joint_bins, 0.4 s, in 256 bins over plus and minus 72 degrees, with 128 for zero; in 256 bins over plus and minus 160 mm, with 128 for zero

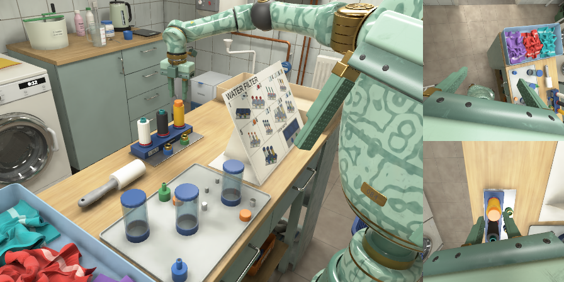R joints 87 86 -101 64 -110 89 -92, 335 -689 166, -1 -1 -100, -69 73 0, 40. L joints 123 46 -93 113 127 -103 109, 466 176 443, 41 -7 -91, 13 -98 13, 110. Torso joints 419. Base. Camera 670 315 598, -37 -78 -51, -91 41 3

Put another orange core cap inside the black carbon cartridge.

143 134 144 142 97 168 115 92 128 128 128 128 128 128 128 255 128 128 128 128
